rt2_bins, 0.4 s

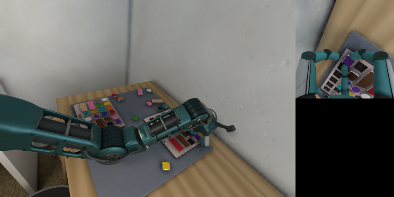R 725 -127 23, 30 4 -95, -95 -5 -30, 31, tips 0 -24 136, 21 12 136, -21 12 136. Base. Camera 283 -324 476, 47 66 -58, 86 -50 12

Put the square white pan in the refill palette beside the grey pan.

0 128 128 136 128 128 128 199 128 128 128 128 128 128 128 128 128 128 128 128
